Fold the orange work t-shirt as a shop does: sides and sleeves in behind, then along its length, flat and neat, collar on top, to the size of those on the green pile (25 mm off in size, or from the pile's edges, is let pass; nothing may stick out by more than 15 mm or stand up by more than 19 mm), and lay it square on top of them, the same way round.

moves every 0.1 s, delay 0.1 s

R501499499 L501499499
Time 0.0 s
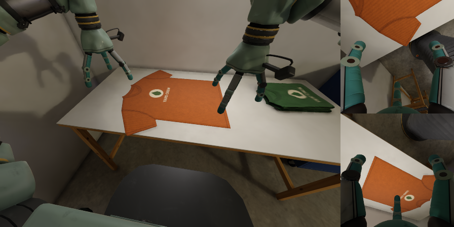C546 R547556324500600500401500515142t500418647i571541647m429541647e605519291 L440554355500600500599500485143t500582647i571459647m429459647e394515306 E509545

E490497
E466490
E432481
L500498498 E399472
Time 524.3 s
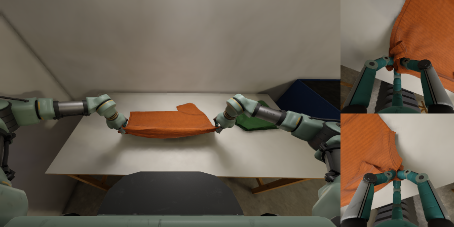C549 R572646347500599516550514415005t500488645i508503643m490505644e621576289 L428646346500599515550487586007t500511644i509495643m490494644e378559296 E500548

R500518471496500500500 L500518471496500500500
R501517472496500500500 L500517472496500500500
R500516473 L500516473497500500500
R500515474497500500500 L500516474497500500500
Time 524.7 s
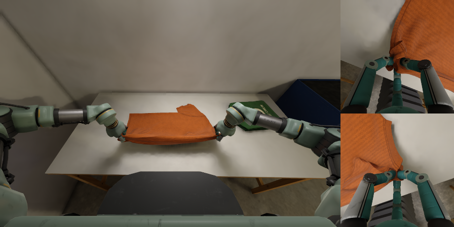C549 R572653338500599511550510414005t500488645i508503643m490505644e622579285 L428653337500599511550491586007t500511644i509495643m490494644e377562294 E500548

R500515475 L500515475
R501514476497500500500 L500514476498500500500
R500513478 L500513478498500500500e498505497
R500508484 L500508484
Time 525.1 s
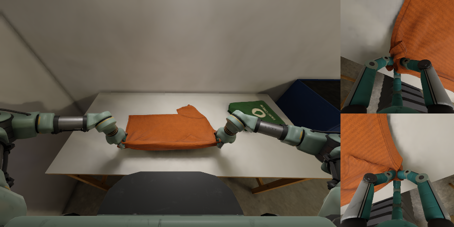C549 R572658331500600508550507414005t500488645i508503643m490505644e624581282 L428658330500600508550493587007t500511644i509495643m490494644e375565292 E500548

R500504491 L500504491
hold
hold
L500499499
hold
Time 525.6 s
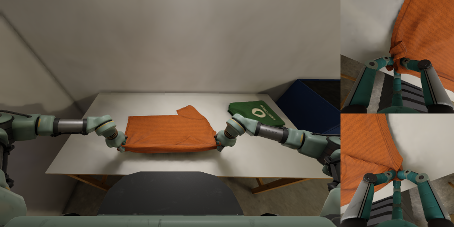C549 R572660328500600508550507414005t500488645i508503643m490505644e625582280 L428660327500600507550494587007t500511644i509495643m490494644e375566291 E500548

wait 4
R500500496 L500500496
R500502494499500500500 L500502494499500500500
R500504491 L500504491
R501506490 L500506490
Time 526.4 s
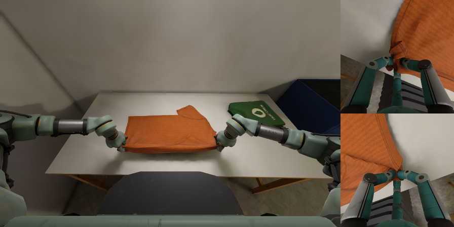C549 R572660327500600508550507414005t500488645i508503643m490505644e625583280 L428660326500600507550494587007t500511644i509495643m490494644e375566291 E500548

R501507489499500499500 L500507489499500500500
R500508488498500499500 L500508488498500500500
R500509488 L500509488
R500510489498500500500 L501511488498500500500
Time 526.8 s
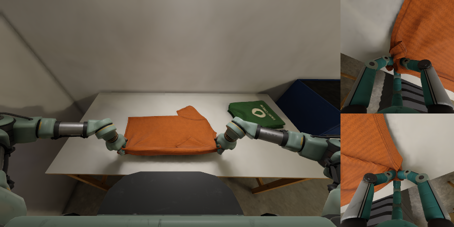C549 R572663324501600506550505414005t500488645i508503643m490505644e625584279 L428663323500600505550495587007t500511644i509495643m490494644e375568291 E500548

R500512489 L501512489498500500500
R500513490498500500500 L501512491498500500500
R500514491498500500500 L500513491498500500500
R500514492497500500500 L500514492498500500500
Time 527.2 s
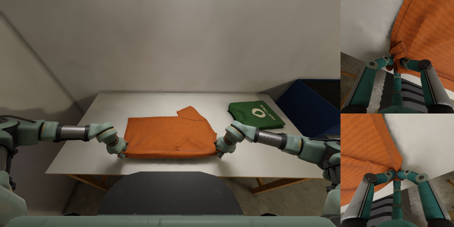C549 R572667321501600504550503414004t500488645i508503643m490505644e625586278 L428667320500600503550498587007t500511644i509495643m490494644e375570290 E500548

R500515492 L500515492498500500500
R500514492498500500500 L501515493498500500500
R500514493 L501514494
R500513494 L501513494
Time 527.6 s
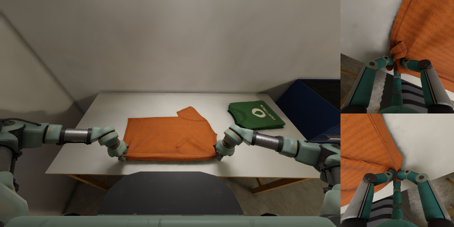C549 R572672318500600501550501414004t500489645i508503643m490505644e624588278 L428672317500600501550500587007t500511644i509495643m490494644e376574291 E500548

R500512494 L501512494
R500511495 L500511495
R500510496 L500510495
R500508496 L500508496
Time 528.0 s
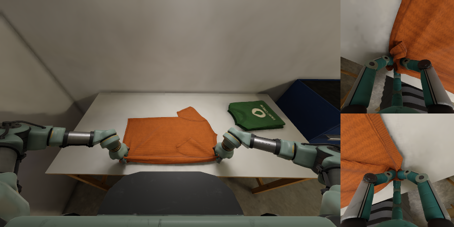C549 R572676317500600501550500414004t500489645i508503643m490505644e623590277 L429677316500600500550500587007t500511644i509495643m490494644e377577290 E500548

R500505498
L500502498
hold
hold
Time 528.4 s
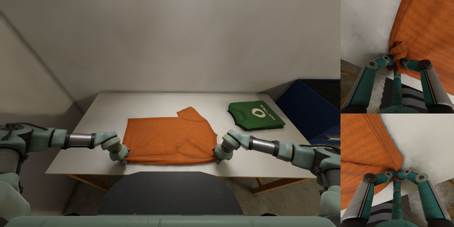C549 R572679316501600501550500414004t500489645i508503643m490505644e623592277 L429679315500600500550500587007t500511644i509495643m490494644e377578290 E500548

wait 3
L500500499
L500502499t500484491i480511486m521512485
L500503499t500488494i484509490m517510489
L500503499t500489494i486508491m515509490
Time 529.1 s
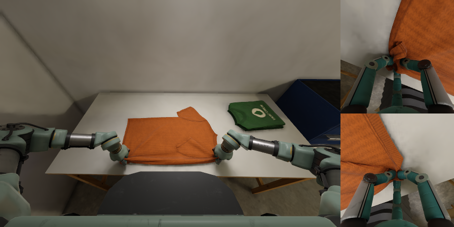C549 R572679316500600501550500414004t500489645i508503643m490505644e623592277 L429679315500600500550500587007t500511644i509495643m490494644e378578290 E500548

L499502498t500493497i490506495m511506494
L498501497t500502500i499500500m501501499
L498500496t500508502i506496503m494497502
L498500496t500509502i508495503m493496502
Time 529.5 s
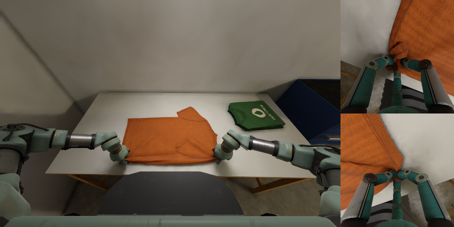C548 R572679316500600501550500414004t500489645i508503643m490505644e623592277 L428680315500600500550500587010t500513645i510494644m488494645e378579290 E500548

L498500496t500509502i510494503m492495502
L497500496t500508501i509494501m493495501
Lt500509501i510494501
L498500496t500509501i509494501m497498500
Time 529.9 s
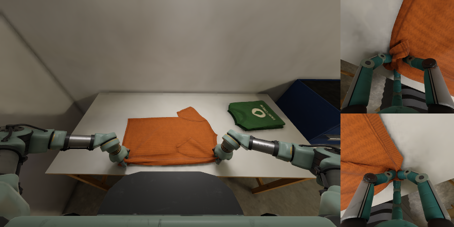C549 R572679316500600501550500414004t500489645i508503643m490505644e623592277 L428680314500600500550500587030t500522646i519489646m480488647e377579290 E500548

L498499497t500509501i508495501m498499500
L498499496t500509501i507495500m496498500
Li504497500m497498500
L499500496t500507500i501500499m496497500
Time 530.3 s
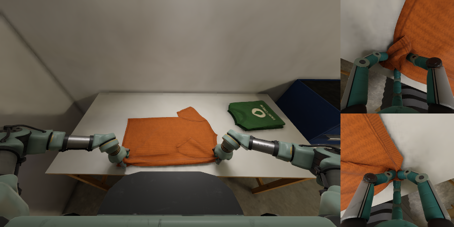C548 R572679316501600501550500414004t500489645i508503643m490505644e623592277 L427680313500600500550500587045t500531647i529483647m477487647e376579289 E500548

L499500497i498502500m497498500
L499500496t500507500i500501500m496497500
L498499496t500505500
Lt500506500i503498500m494497500
